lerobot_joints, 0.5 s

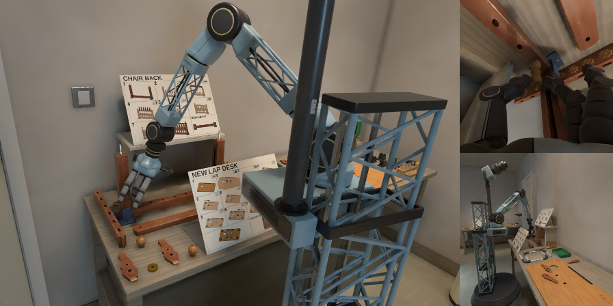R joints -36 44 10 110 13 8 -119, 541 515 851, 13 32 -94, -86 50 5, 18, tips 0 -22 175, 30 95 176, 0 19 177, -30 95 176. Torso joints 532. Base. Camera -628 640 1469, 85 -38 -35, -39 -92 6
{"j1.pos": -35.9, "j2.pos": 43.9, "j3.pos": 9.9, "j4.pos": 110.3, "j5.pos": 12.6, "j6.pos": 8.4, "j7.pos": -119.5, "grip.pos": 12, "thumb_x.pos": 0.0, "thumb_y.pos": -22.3, "thumb_z.pos": 175.3, "index_x.pos": 30.3, "index_y.pos": 94.6, "index_z.pos": 176.2, "middle_x.pos": 0.0, "middle_y.pos": 19.3, "middle_z.pos": 177.2, "ring_x.pos": -30.3, "ring_y.pos": 94.6, "ring_z.pos": 176.1, "t1.pos": 532.2, "forward.pos": 0.0, "left.pos": 0.0, "turn_left.pos": 0.0}

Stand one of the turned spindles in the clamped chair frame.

{"j1.pos": -35.8, "j2.pos": 42.2, "j3.pos": 9.9, "j4.pos": 110.7, "j5.pos": 12.4, "j6.pos": 9.8, "j7.pos": -119.0, "grip.pos": 18, "thumb_x.pos": 0.0, "thumb_y.pos": -28.5, "thumb_z.pos": 175.6, "index_x.pos": 30.3, "index_y.pos": 97.9, "index_z.pos": 174.8, "middle_x.pos": 0.0, "middle_y.pos": 25.5, "middle_z.pos": 177.7, "ring_x.pos": -30.3, "ring_y.pos": 98.1, "ring_z.pos": 174.6, "t1.pos": 532.4, "forward.pos": 0.0, "left.pos": 0.0, "turn_left.pos": 0.0}
